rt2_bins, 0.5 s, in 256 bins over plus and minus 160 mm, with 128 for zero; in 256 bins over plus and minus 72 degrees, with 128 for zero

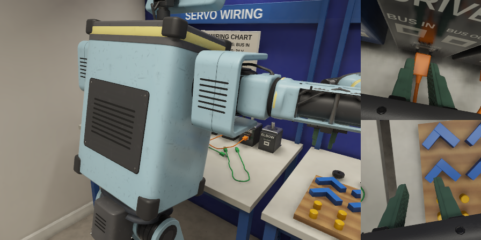R 393 -405 222, 30 5 -95, 14 -99 -1, 36. L 615 403 55, 53 0 -85, -1 -100 0, 20. Base. Camera -494 -508 566, 73 60 -34, 64 -77 2

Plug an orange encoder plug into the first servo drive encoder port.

0 128 128 128 128 128 128 171 133 128 128 128 128 128 255 128 128 128
